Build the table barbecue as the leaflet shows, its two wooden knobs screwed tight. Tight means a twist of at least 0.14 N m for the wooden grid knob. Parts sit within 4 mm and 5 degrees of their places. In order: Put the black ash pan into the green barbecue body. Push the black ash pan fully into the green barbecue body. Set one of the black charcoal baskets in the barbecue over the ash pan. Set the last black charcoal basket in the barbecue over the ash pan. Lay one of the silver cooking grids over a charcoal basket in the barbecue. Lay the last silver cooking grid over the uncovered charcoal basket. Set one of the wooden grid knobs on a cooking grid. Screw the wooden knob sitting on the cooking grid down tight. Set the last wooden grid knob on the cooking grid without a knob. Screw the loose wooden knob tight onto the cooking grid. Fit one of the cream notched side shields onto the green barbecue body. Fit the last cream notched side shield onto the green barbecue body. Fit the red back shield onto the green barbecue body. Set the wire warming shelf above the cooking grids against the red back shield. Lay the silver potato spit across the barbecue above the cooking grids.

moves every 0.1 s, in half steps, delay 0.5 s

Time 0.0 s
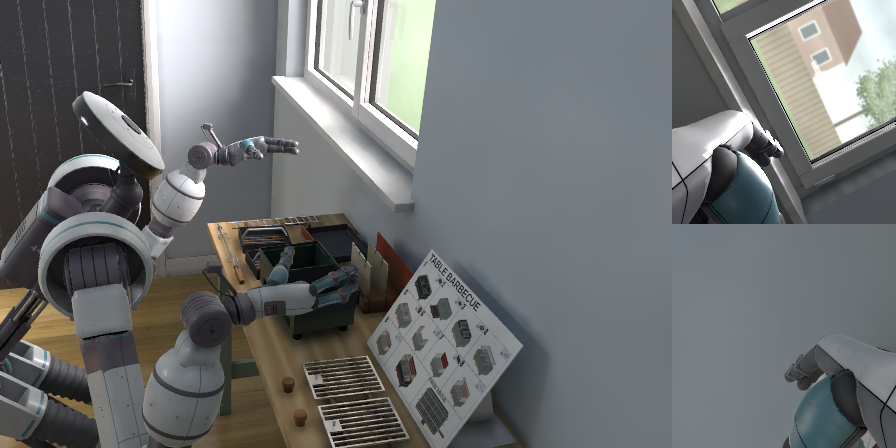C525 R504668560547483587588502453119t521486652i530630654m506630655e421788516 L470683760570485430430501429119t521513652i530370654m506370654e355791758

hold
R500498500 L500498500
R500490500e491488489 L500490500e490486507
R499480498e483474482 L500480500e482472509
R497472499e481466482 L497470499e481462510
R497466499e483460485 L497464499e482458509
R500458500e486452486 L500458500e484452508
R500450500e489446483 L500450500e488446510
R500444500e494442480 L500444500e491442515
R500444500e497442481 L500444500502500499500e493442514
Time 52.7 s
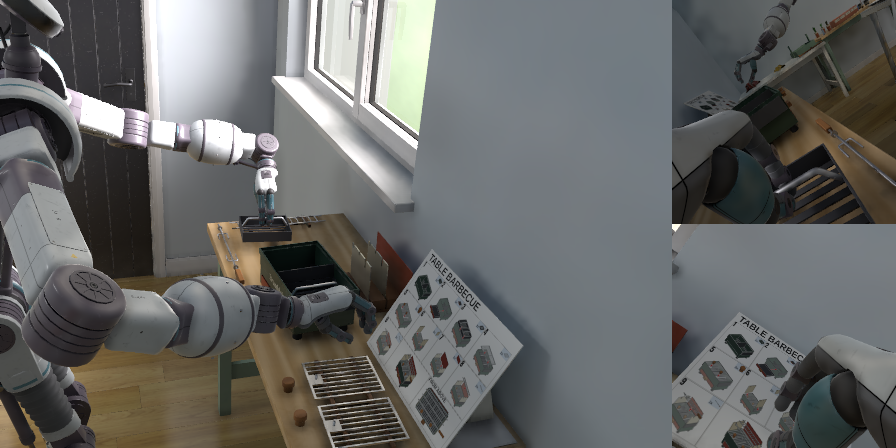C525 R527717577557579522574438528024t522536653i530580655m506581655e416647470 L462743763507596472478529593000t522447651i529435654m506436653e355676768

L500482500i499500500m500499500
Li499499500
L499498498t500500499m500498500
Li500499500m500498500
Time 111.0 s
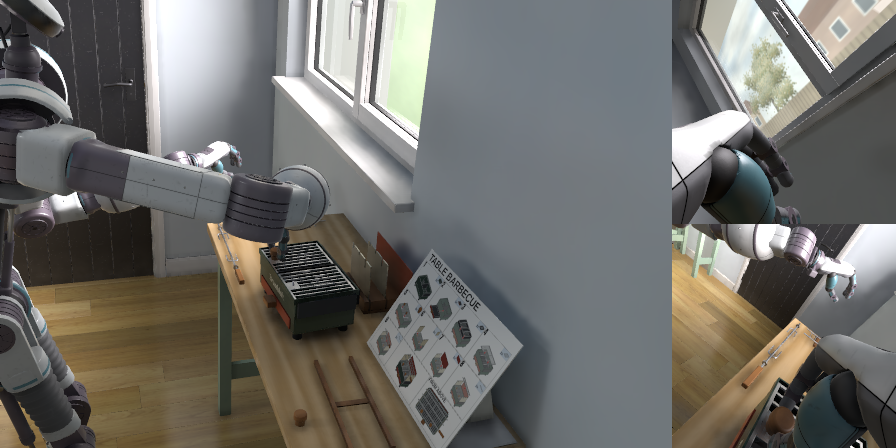C525 R477724677499600500453499588015t520534653i523582654m509556587e474636551 L430719808539569561464572441025t522464653i530420655m506419655e294729719

Rt507511499i496490498
Rt509511499i494490497
Rt509506500i495493498
Ri495494498
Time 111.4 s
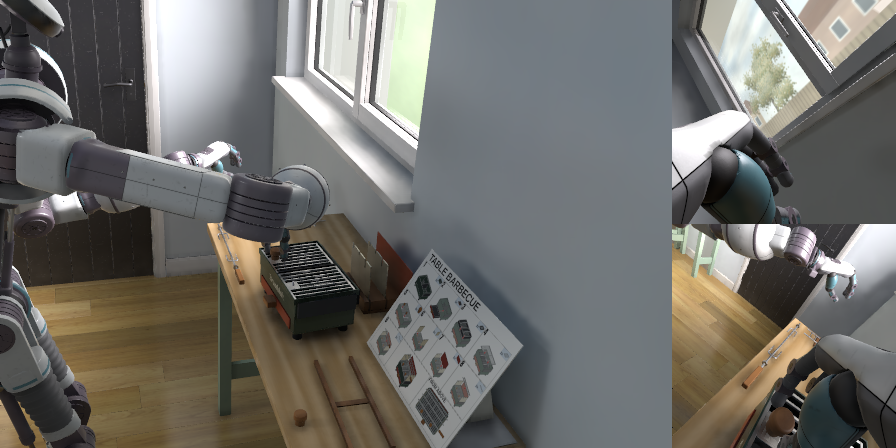C525 R476724677499600500453499588014t509535653i536582655m509556587e474636551 L430719808539569561464572441025t522464653i530420655m506419655e294729719

Rt510504499i494494498
Rt512505499i493494498
Rt513505498i492494497
Rt513507498i492494497
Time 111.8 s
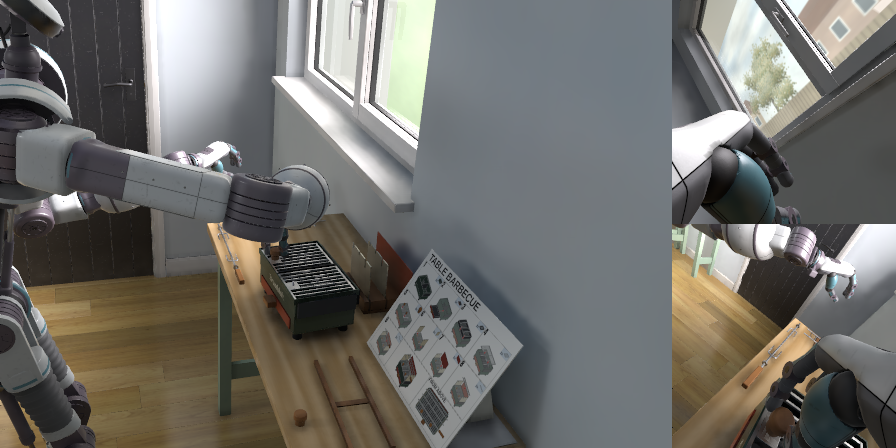C525 R476724677499600500453499588000t504545653i540573654m509556587e474636551 L430719808539569561464572441025t522464653i530420655m506419655e294729719

Rt513508497i493493497
Rt512510497i495492497
Ri497491498
Rt504499500i497503500
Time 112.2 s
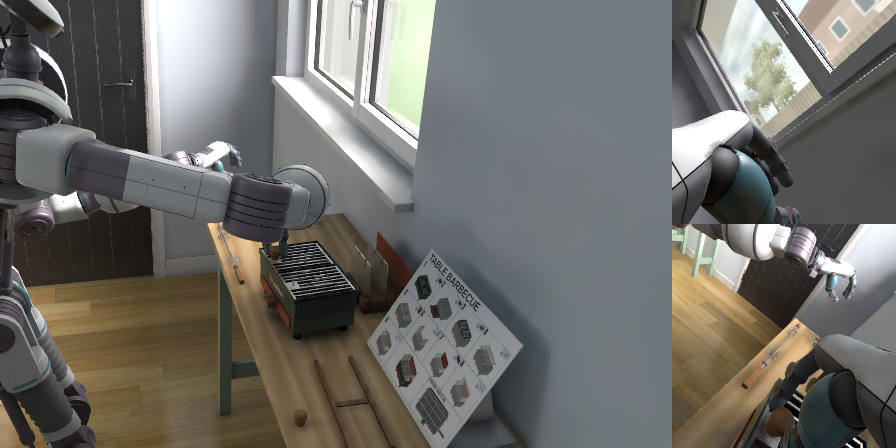C525 R476724677499600500453499588004t508541653i536576655m509556587e474636551 L430719808539569561464572441025t522464653i530420655m506419655e294729719

Rt503497499i499505500
Rt501497500i500505500
Rt495499500i506503500
Rt488503500i513498500
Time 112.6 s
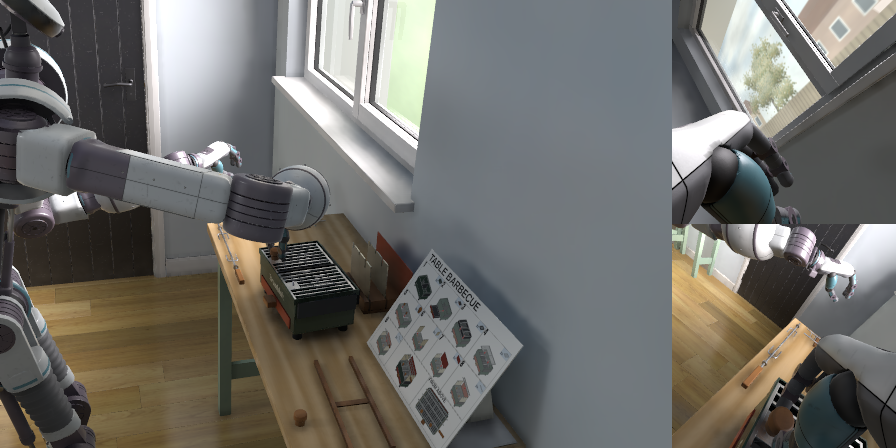C525 R477724677499600500453499588011t517536654i526579655m509556587e474636551 L430719808539569561464572441025t522464653i530420655m506419655e294729719

Rt483508500i516493500
Rt486509500i513491500
Rt495510499i505491499
Rt504511499i497490498
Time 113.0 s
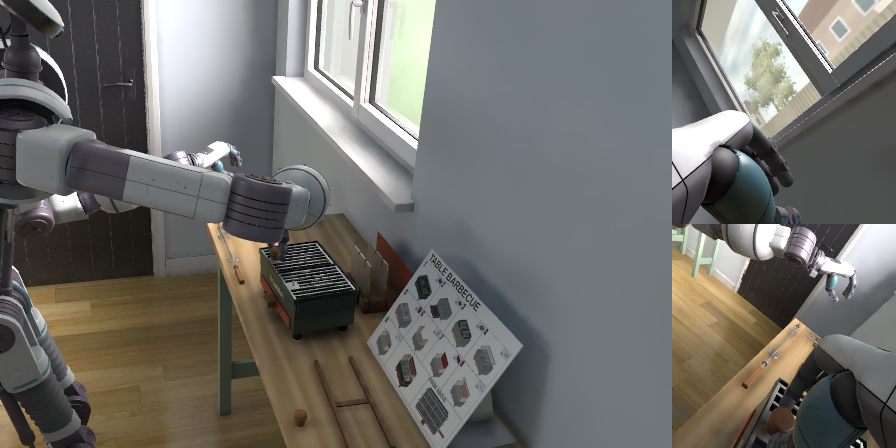C525 R476724677499600500453499588017t520533653i524584655m509556587e474636551 L430719808539569561464572441025t522464653i530420655m506419655e294729719

Rt509511499i494489498
Rt510506500i495492498
Rt509505500i495493498
R500502500t510504500i494494498
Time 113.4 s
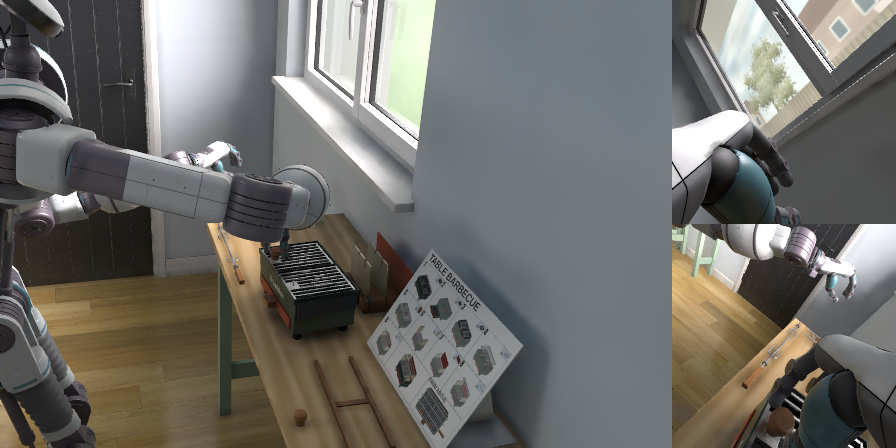C525 R476724677499600500453499588011t505537654i539580655m509556587e474636551 L430719808539569561464572441025t522464653i530420655m506419655e294729719

Rt511505499i494495497
Rt512505498i493495497
Rt513506498i492494497
Rt514507497i493493497
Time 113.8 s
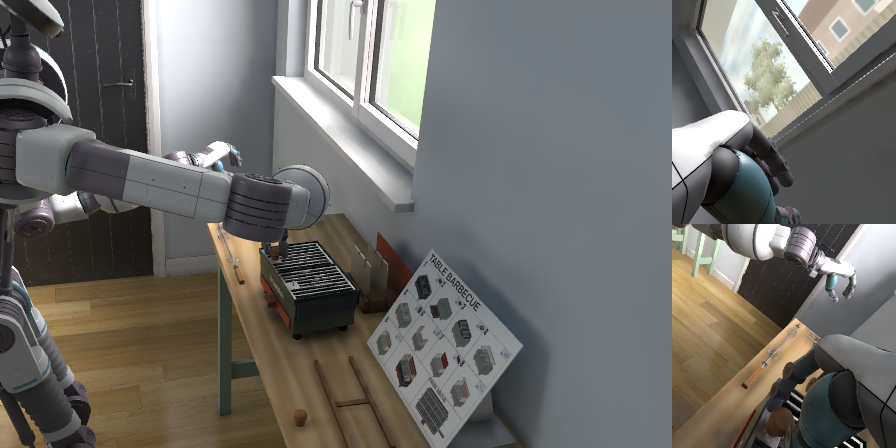C525 R476724677499600500453499588000t505545653i540573655m509556587e474636551 L430719808539569561464572441025t522464653i530420655m506419655e294729719

Rt513509497i493492497
Rt512510497
Rt506500500i497502500
Rt503498500i499505501
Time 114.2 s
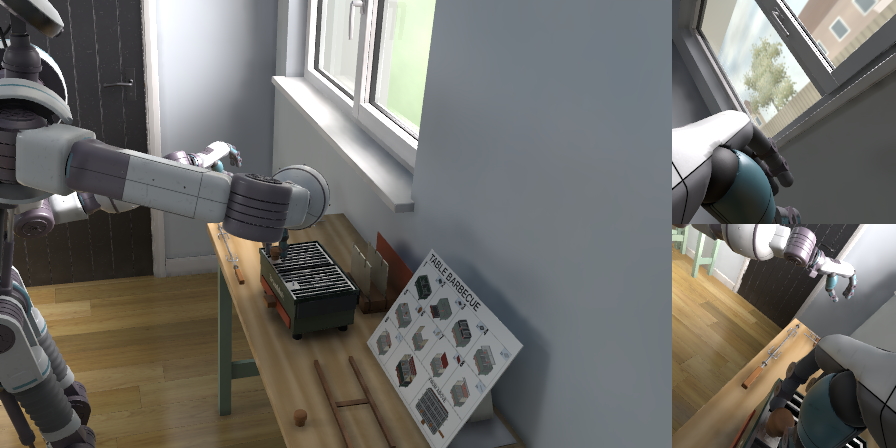C525 R476724677499600500453499588004t508542653i536576655m509556587e474636551 L430719808539569561464572441025t522464653i530420655m506419655e294729719

Rt502497499i500506500
Rt498498500i503504500
Rt491501500i510500500
Rt484506500i515494500
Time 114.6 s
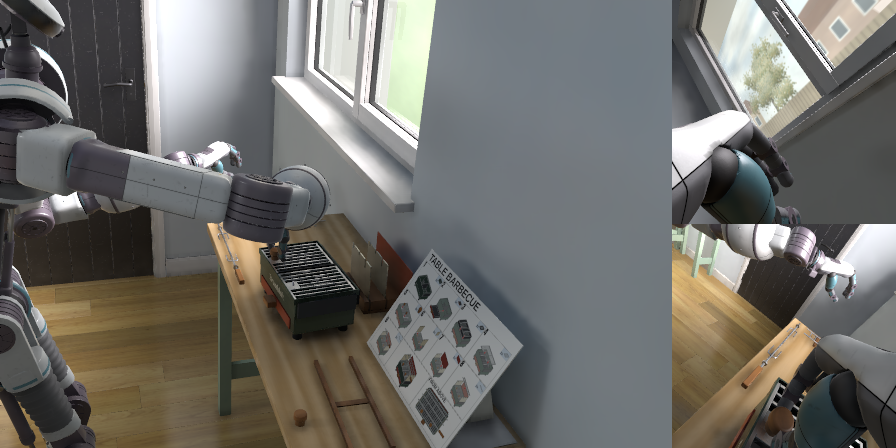C525 R477724677499600500453499588012t518536653i524579654m509556587e474636551 L430720808539569561464572441025t522464653i530420655m506419655e294729719

Rt484510500i515491500
Rt491510500i508491500
Rt500510500i500491499
Rt508511499i495489498
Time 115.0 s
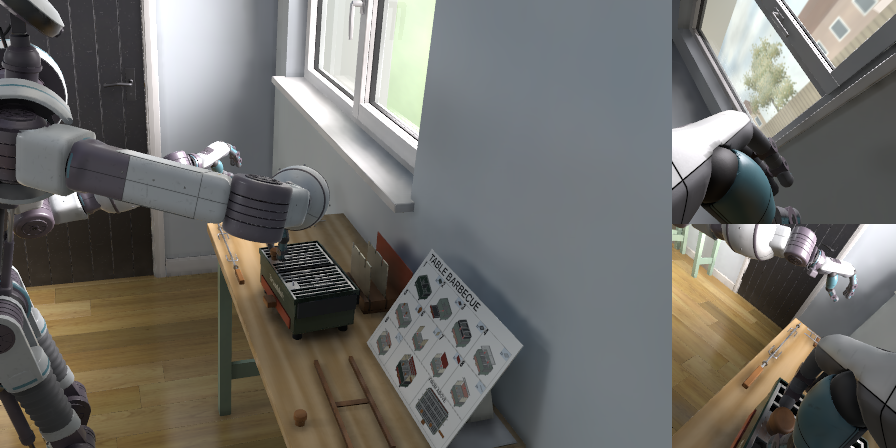C525 R476724677499600500453499588018t520532653i524585655m509556587e474636551 L430719808539569561464572441025t522464653i530420655m506419655e294729719

Rt509510499i494490497
Rt509505500i495493498
Rt510505500i495494498
Rt511504499i494494497
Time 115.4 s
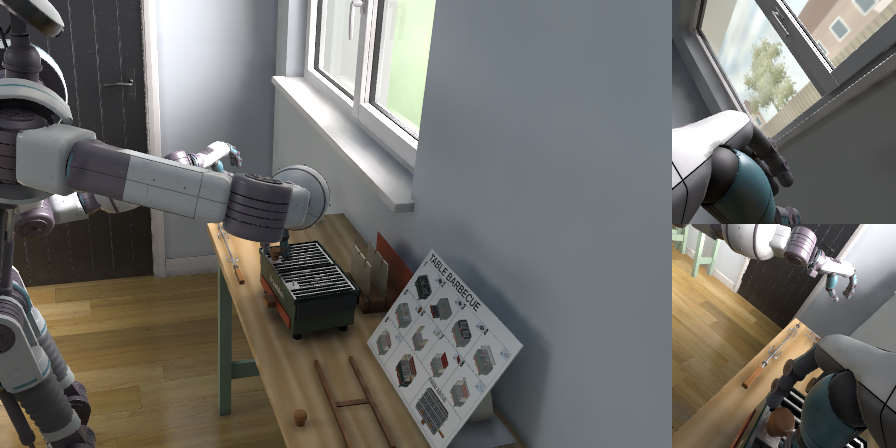C525 R476724677499600500453499588008t503539654i541578655m509556587e474636551 L430719808539569561464572441025t522464653i530420655m506419655e294729719

Rt512505498i493495497
Rt513506498i492494497
Rt514507497i493493497
Rt513509497i493492497
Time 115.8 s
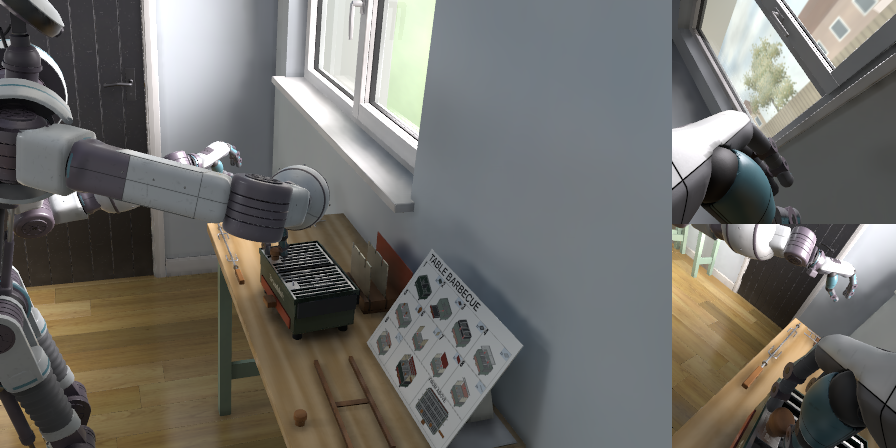C525 R476724677499600500453499588000t505545653i539573655m509556587e474636551 L430719808539569561464572441025t522464653i530420655m506419655e294729719

Rt512510497i495492497
hold
Rt504499500i498503500
Rt502496499i499506500
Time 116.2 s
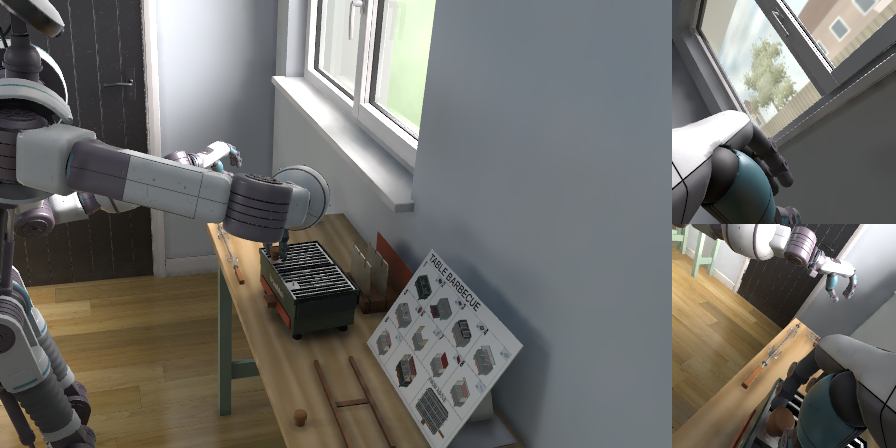C525 R477724677499600500453499588007t510539653i533578655m509556587e474636551 L430720808539569561464572441025t522464653i530420655m506419655e294729719

Rt500497499i501505500
Rt493499500i507502500
Rt486504500i513497500
Rt483509500i516492500
